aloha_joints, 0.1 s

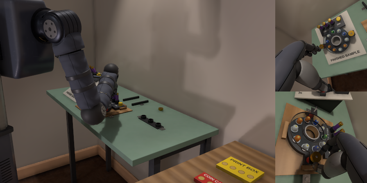R joints 6 15 -19 112 -153 77 164, 464 -108 69, 0 0 -100, 75 66 0, 12, tips 17 29 124, 15 66 125, 7 45 62, -11 43 56, -22 41 51. L joints 40 81 -39 129 63 -65 38, 461 315 273, 1 0 -100, -99 17 -1, 96, tips 15 12 123, 21 -106 124, 4 -106 125, -13 -107 122, -28 -104 102. Torso joints 780. Base. Camera -576 -919 526, 82 49 -29, 52 -86 1
[0.704, 1.410, -0.689, 2.243, 1.100, -1.133, 0.672, 1.00, 0.015, 0.012, 0.123, 0.021, -0.106, 0.124, 0.004, -0.106, 0.125, -0.013, -0.107, 0.122, -0.028, -0.104, 0.102, 0.111, 0.257, -0.325, 1.952, -2.662, 1.339, 2.856, 0.12, 0.017, 0.029, 0.124, 0.015, 0.066, 0.125, 0.007, 0.045, 0.062, -0.011, 0.043, 0.056, -0.022, 0.041, 0.051, 0.780, 0.000, 0.000, 0.000]

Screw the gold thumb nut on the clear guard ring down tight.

[0.705, 1.409, -0.689, 2.243, 1.099, -1.134, 0.672, 1.00, 0.015, 0.012, 0.123, 0.021, -0.106, 0.124, 0.004, -0.106, 0.125, -0.013, -0.107, 0.122, -0.028, -0.104, 0.102, 0.111, 0.256, -0.327, 1.952, -2.659, 1.339, 2.854, 0.26, 0.016, 0.018, 0.124, 0.015, 0.075, 0.125, 0.007, 0.044, 0.068, -0.011, 0.042, 0.060, -0.022, 0.040, 0.054, 0.780, 0.000, 0.000, -0.001]
